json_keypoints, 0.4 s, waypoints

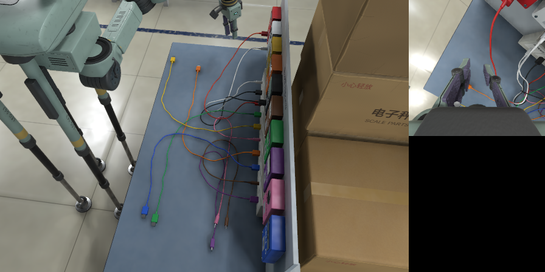R 663 363 186, 15 10 -98, 58 -81 0, 28. Base. Camera 693 -717 975, -8 56 -82, 99 14 0
{"arm": {"points": [645.8, 350.8, 304.5, 649.3, 382.8, 186.4, 677.2, 343.7, 186.4]}, "base": [0.0, 0.0, 0.000]}

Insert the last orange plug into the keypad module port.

{"arm": {"points": [576.3, 310.3, 252.6, 565.5, 339.9, 134.4, 607.3, 316.3, 134.4]}, "base": [0.2, 0.0, -0.001]}
